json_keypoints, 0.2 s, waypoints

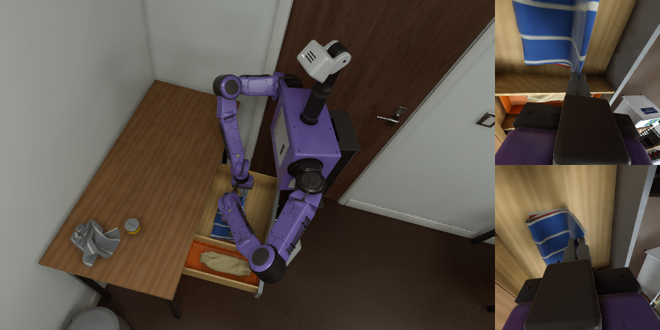R 225 44 127, -24 6 -97, -94 25 24, 7. L 271 219 127, -24 6 -97, -94 25 25, 3. Base. Camera 428 724 1365, -15 -56 -82, -99 6 14
{"right": {"points": [252.9, 36.1, 243.7, 237.4, 40.3, 124.0, 212.0, 47.0, 130.6]}, "left": {"points": [299.8, 212.1, 243.7, 260.5, 222.1, 130.2, 281.7, 216.5, 124.6]}, "base": [0.0, 0.0, 0.000]}

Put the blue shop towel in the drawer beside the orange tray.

{"right": {"points": [277.9, 29.3, 214.2, 273.2, 30.7, 93.6, 250.2, 36.8, 97.0]}, "left": {"points": [325.5, 205.7, 214.0, 296.9, 213.2, 97.1, 320.3, 207.0, 93.5]}, "base": [0.1, 0.0, 0.001]}
